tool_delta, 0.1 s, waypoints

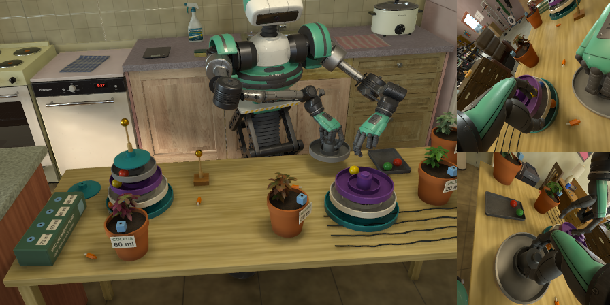R 363 804 1390, 1 100 -1, 81 -1 -59, 39, tips 15 19 124, 24 72 125, 6 74 125, -9 40 59, -21 40 54. L 451 751 1244, 0 100 0, 80 0 60, 55, tips 15 -12 125, 23 -82 125, 6 -82 126, -10 -40 66, -21 -39 59. Base. Camera 918, -3 51 86, 100 5 0

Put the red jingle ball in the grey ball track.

R383482422501499511485t504540485i497480494m499478492r500501499l500502497 L498616539500501451500t500500500i500499500m500500500r500500500l500500500 B500500500
